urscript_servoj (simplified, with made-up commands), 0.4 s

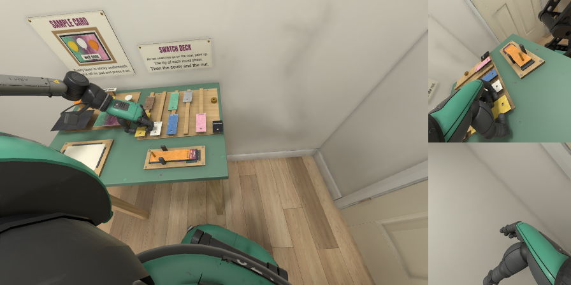R joints 52 40 -12 141 27 -74 118, 502 -129 1256, 63 78 -4, 78 -62 11, 96, tips 15 -12 123, 21 106 124, 4 106 125, -13 107 122, -28 104 102. L joints 18 109 -45 102 -27 48 81, 362 440 810, 0 0 -100, -42 91 0, 19, tips 17 -23 106, 17 -70 108, 6 -44 74, -10 -41 66, -21 -40 59. Torso joints 208. Base. Head 23 47. Camera 144 31 1245, 50 26 -82, 38 -92 -6
right: servoj([0.9086, 0.6934, -0.2043, 2.4537, 0.4636, -1.2833, 2.0652])
right: rq_move(0)
right: set_thumb([0.015, -0.012, 0.123])
right: set_index([0.021, 0.106, 0.124])
right: set_middle([0.004, 0.106, 0.125])
right: set_ring([-0.013, 0.107, 0.122])
right: set_little([-0.028, 0.104, 0.102])
left: servoj([0.3150, 1.8964, -0.7836, 1.7779, -0.4677, 0.8299, 1.4056])
left: rq_move(205)
left: set_thumb([0.017, -0.023, 0.106])
left: set_index([0.017, -0.070, 0.108])
left: set_middle([0.006, -0.044, 0.074])
left: set_ring([-0.010, -0.041, 0.066])
left: set_little([-0.021, -0.040, 0.059])
set_torso([0.208])
set_base([0.000, 0.000, 0.0000])
set_head([0.3964, 0.8145])

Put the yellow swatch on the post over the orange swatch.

right: servoj([0.9079, 0.6939, -0.2030, 2.4544, 0.4644, -1.2833, 2.0652])
left: servoj([0.3292, 1.9188, -0.8060, 1.8012, -0.4499, 0.8208, 1.3939])
left: rq_move(245)
left: set_thumb([0.017, -0.027, 0.106])
left: set_index([0.017, -0.066, 0.107])
left: set_middle([0.006, -0.044, 0.070])
left: set_ring([-0.010, -0.041, 0.062])
left: set_little([-0.020, -0.040, 0.056])
set_base([0.000, 0.000, -0.0004])
